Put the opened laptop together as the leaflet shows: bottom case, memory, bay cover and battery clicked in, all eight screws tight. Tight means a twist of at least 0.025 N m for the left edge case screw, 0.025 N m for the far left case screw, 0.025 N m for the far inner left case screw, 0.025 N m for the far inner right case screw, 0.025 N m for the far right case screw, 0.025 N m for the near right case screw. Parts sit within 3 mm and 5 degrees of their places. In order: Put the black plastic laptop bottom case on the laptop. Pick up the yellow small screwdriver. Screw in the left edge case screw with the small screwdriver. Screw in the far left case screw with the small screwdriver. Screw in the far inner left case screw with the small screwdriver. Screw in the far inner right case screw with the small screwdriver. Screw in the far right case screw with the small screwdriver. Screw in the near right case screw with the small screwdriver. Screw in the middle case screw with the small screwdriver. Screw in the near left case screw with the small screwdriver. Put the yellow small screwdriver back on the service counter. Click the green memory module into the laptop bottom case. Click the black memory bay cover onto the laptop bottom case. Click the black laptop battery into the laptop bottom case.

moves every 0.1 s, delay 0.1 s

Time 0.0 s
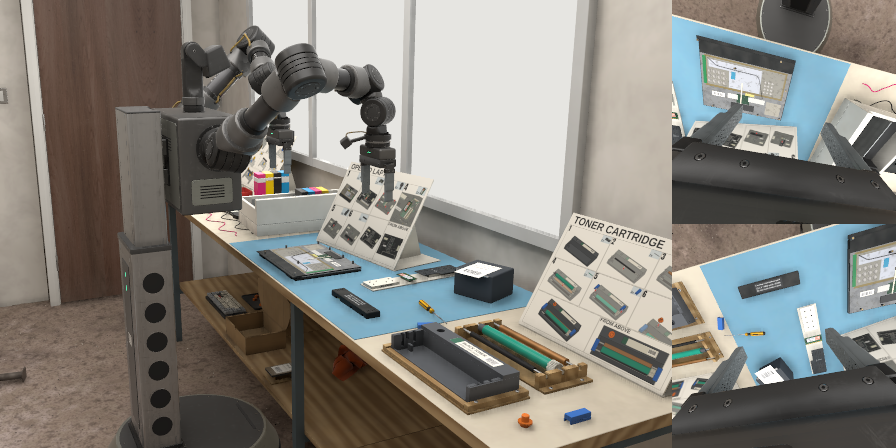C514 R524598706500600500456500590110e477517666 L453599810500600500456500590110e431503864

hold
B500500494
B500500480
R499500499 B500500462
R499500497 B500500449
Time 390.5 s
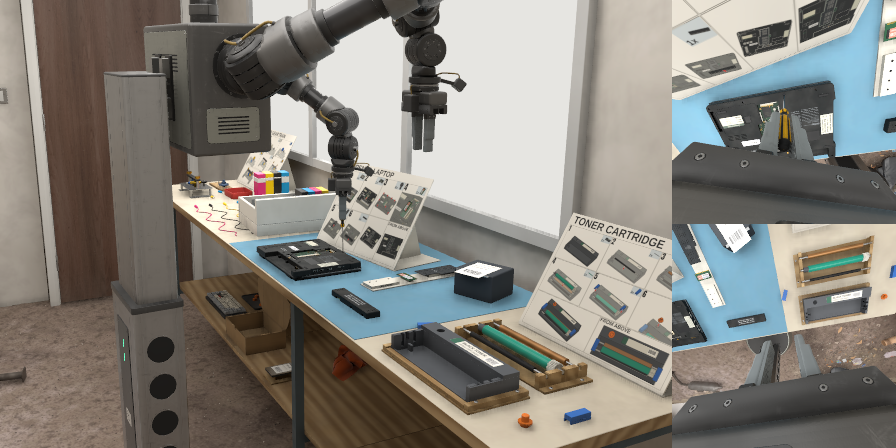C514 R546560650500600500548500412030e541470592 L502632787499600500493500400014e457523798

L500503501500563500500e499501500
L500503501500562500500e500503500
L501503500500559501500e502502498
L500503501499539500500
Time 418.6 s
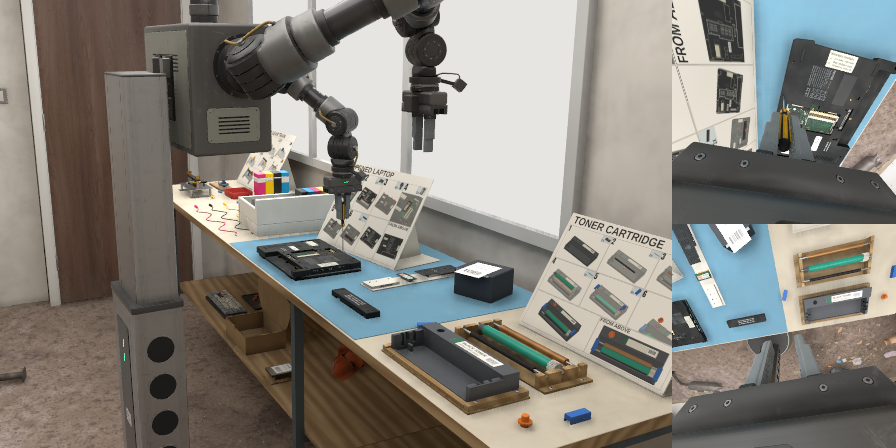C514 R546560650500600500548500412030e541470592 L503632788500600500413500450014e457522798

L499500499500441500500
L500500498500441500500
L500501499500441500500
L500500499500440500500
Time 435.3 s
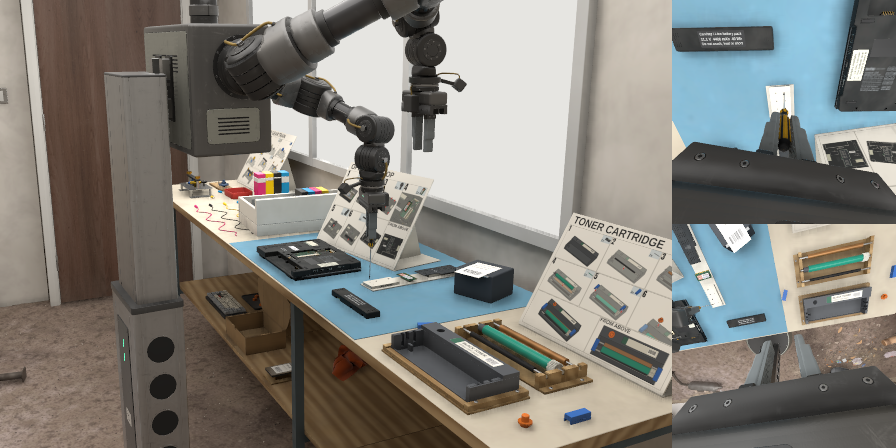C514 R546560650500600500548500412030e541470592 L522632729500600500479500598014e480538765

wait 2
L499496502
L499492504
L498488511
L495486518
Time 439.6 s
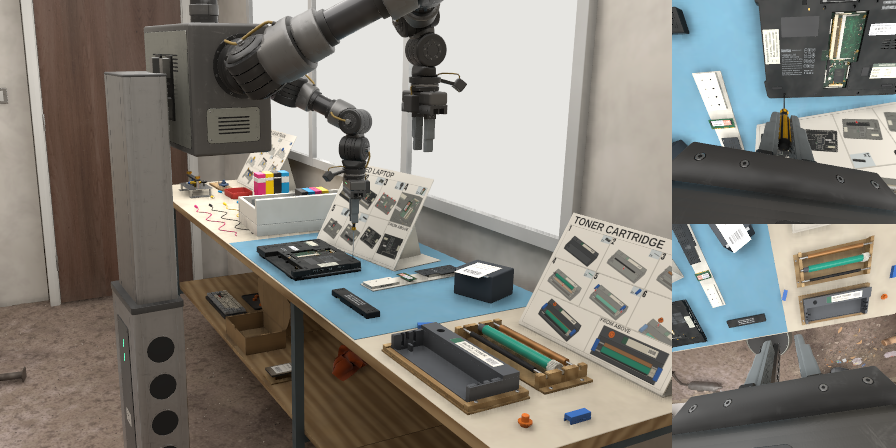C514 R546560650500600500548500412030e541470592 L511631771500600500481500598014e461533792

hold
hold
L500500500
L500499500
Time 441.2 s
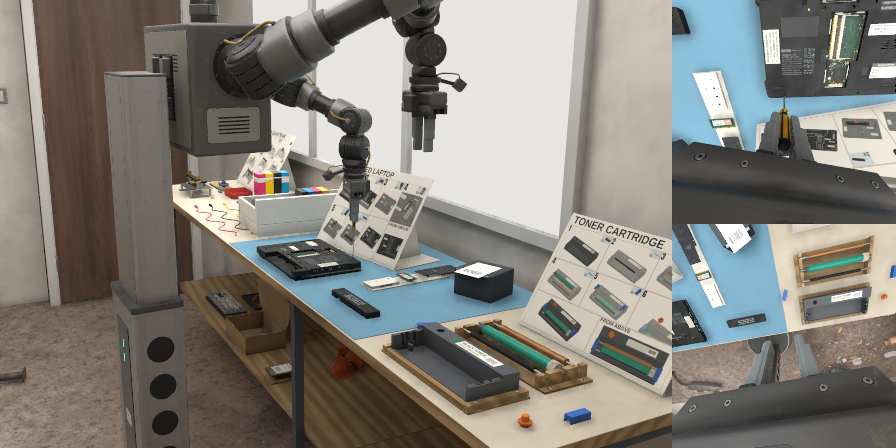C514 R546560650500600500548500412030e541470592 L511630771500600500481500598014e461533792

L500500501
L500501500
L500501500
hold
L500501500
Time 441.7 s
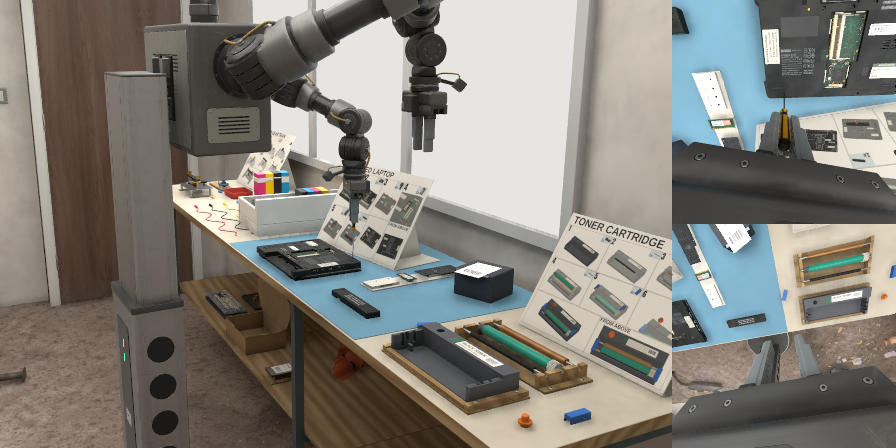C514 R546560650500600500548500412030e541470592 L511631771500600500481500598014e461533792

hold
hold
hold
L499500500
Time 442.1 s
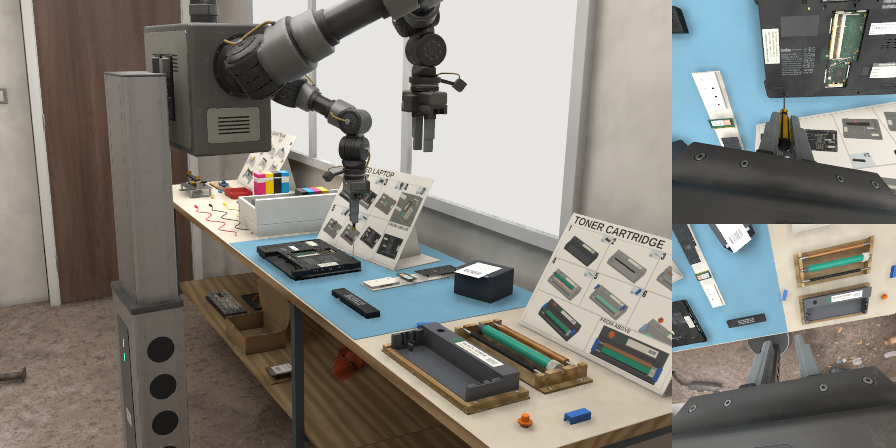C514 R546560650500600500548500412030e541470592 L511631771500600500481500598014e461533792

L499499500
L500498500
L500497500
hold
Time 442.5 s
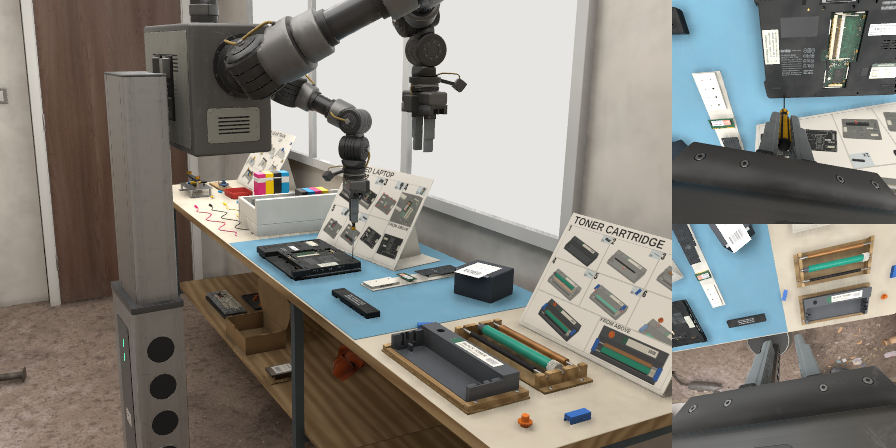C514 R546560650500600500548500412030e541470592 L511630771500600500481500598014e461533792

hold
hold
L500500500
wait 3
L500500500
hold
L500501500
hold
L500501500
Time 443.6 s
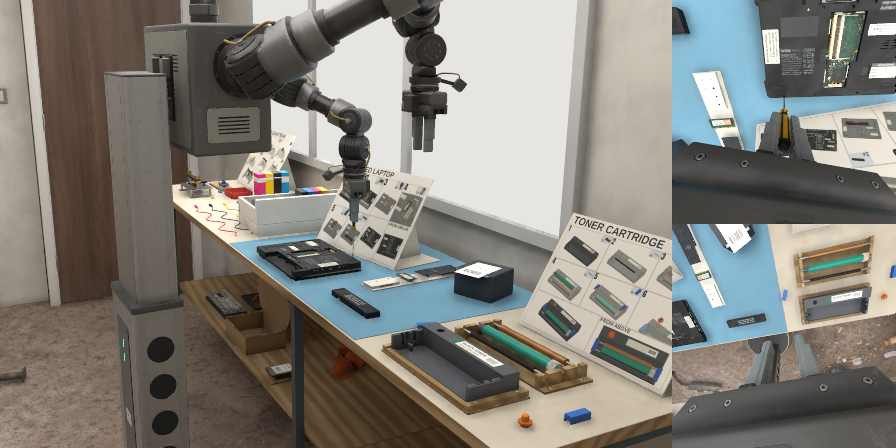C514 R546560650500600500548500412030e541470592 L511630771500600500481500598014e461533792

hold
hold
L500500500
L500501500
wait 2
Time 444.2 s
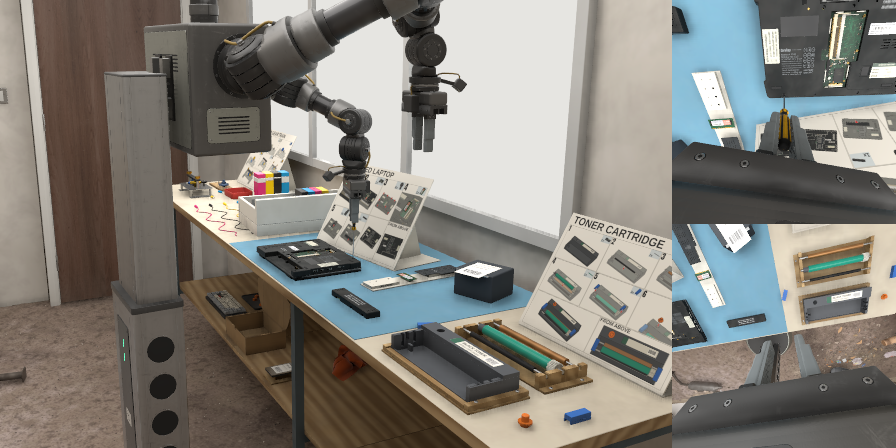C514 R546560650500600500548500412030e541470592 L511631771500600500481500598014e461533792

L500500500
hold
hold
L500500500
L500502500
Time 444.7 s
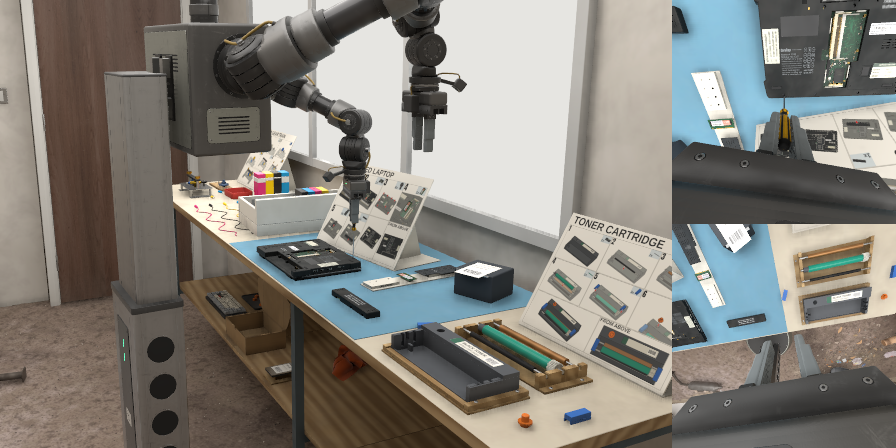C514 R546560650500600500548500412030e541470592 L511631771500600500481500598014e461533792

L500503500500511500500
L500503499500531500500
L500503499500547500500
L499503498500552500500
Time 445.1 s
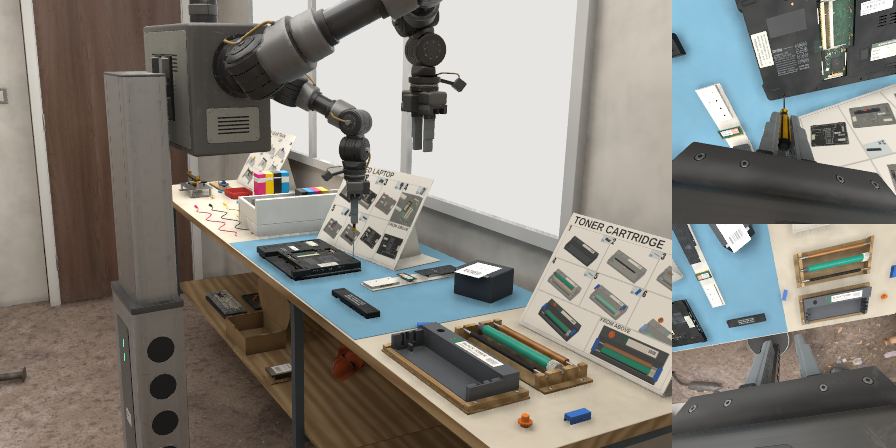C514 R546560650500600500548500412030e541470592 L511631771500600500508500600014e462532792

L499503499500553500500
L499503499500553500500
L498503499500554500500
L498503498501554500500
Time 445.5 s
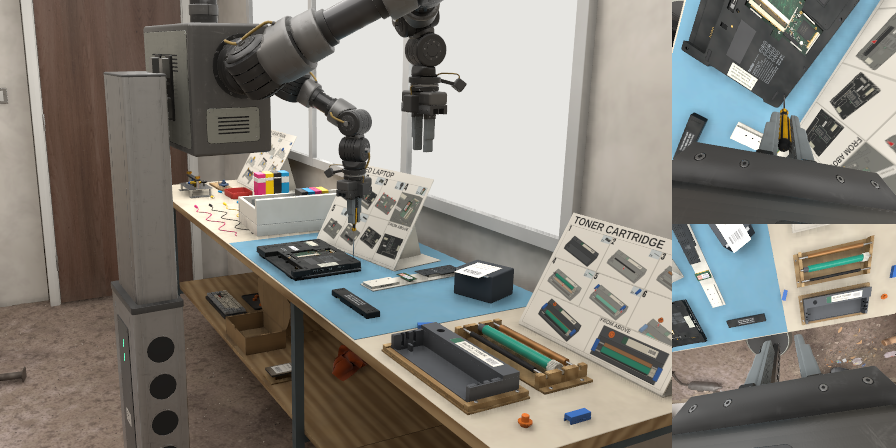C514 R546560650500600500548500412030e541470592 L511631771500600500573500568014e464529791

L498503498501554500500
L498503500500555500500
L498502500500554501500
L498503501500554500500
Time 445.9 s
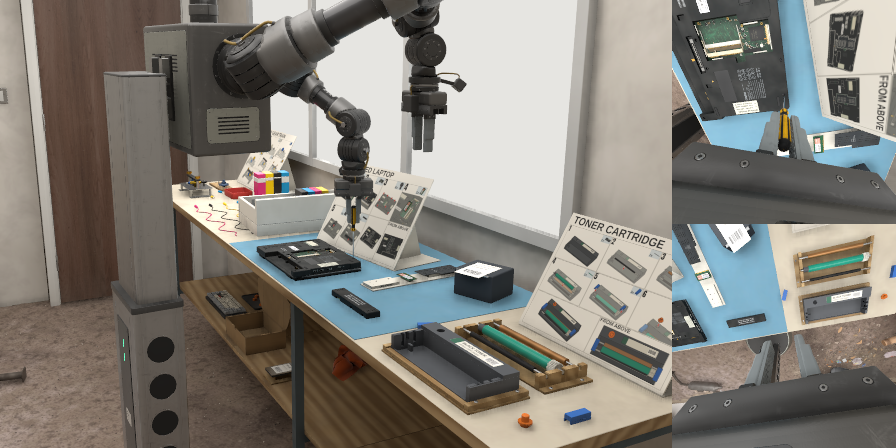C514 R546560650500600500548500412030e541470592 L510631770500600500600500500014e466524790

L498503501500554500500
L498502501500554500500
L498502501501553500500
L498503501501554500500
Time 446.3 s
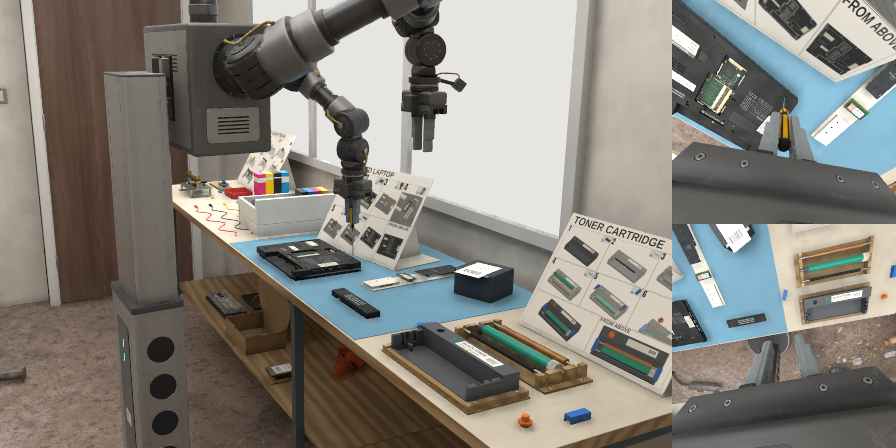C514 R546560650500600500548500412030e541470592 L510631770500600500574500432014e468520788

L499503502500554500500
L499502502500554500500
L499502502500553500500
L499502501501554500500
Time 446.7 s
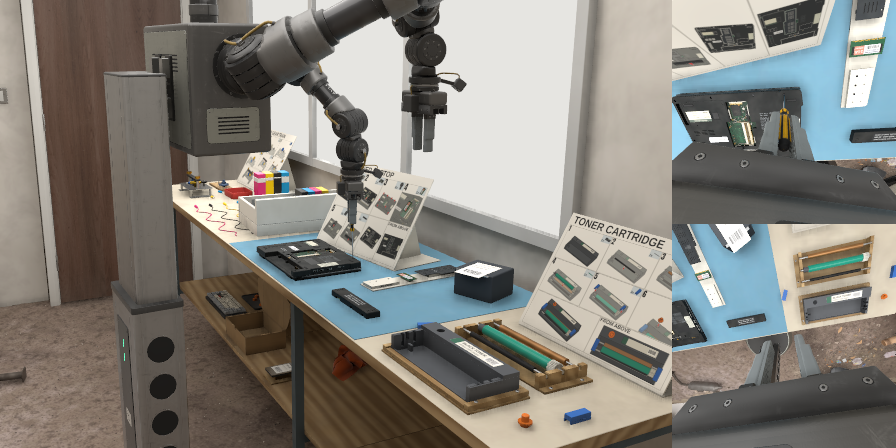C514 R546560650500600500548500412030e541470592 L509631771500600500507500400014e470516786

L500503501501553500500
L501503502500554501500
L501502502500554501500
L501502502500553500500
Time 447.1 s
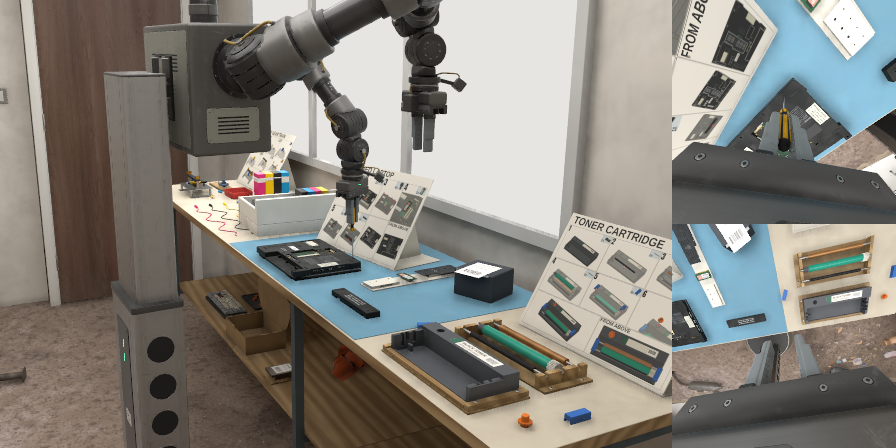C514 R546560650500600500548500412030e541470592 L510631772500600500437500422014e473512782

L501503502500554500500
L501503501500546500500
L499503501500527499500
L499503501
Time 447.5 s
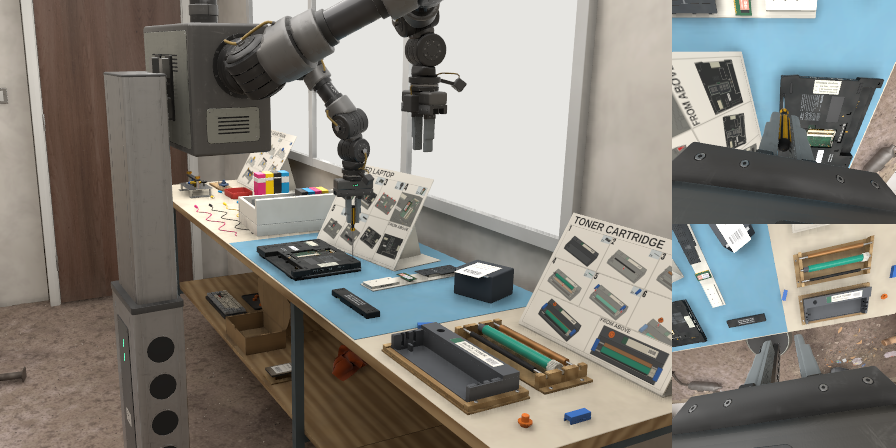C514 R546560650500600500548500412030e541470592 L510631772500600500403500477014e473512781

L500503501500502500500
hold
hold
L500500501e497503505
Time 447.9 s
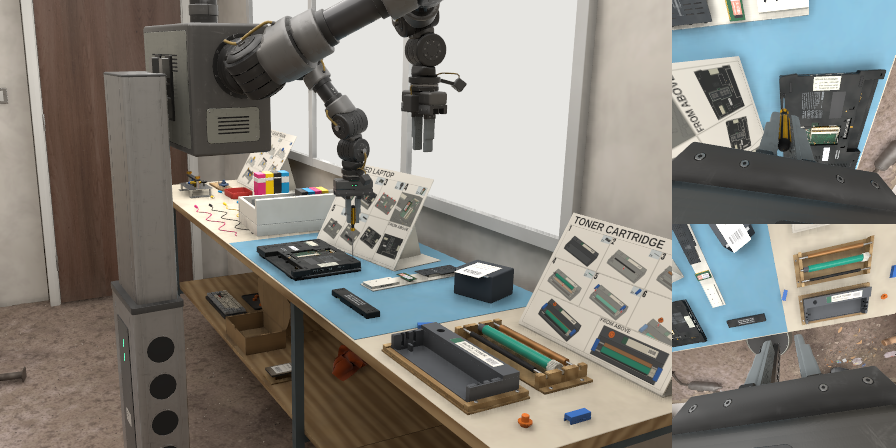C514 R546560650500600500548500412030e541470592 L510631772500600500402500481014e473512782

L500498501500495500500e494506510
L500497499500476500500e485518518
L499498499500454500500e478531524
L497499500500442500500
